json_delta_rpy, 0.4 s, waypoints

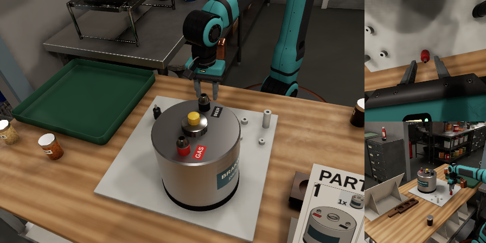R 526 -92 76, 0 0 -100, 24 -97 0, 44. Base. Camera 1112 295 652, -54 -47 -70, -57 82 -11

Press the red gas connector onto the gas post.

{"arm": {"position": {"x": -0.4, "y": -0.2, "z": -33.0}}}
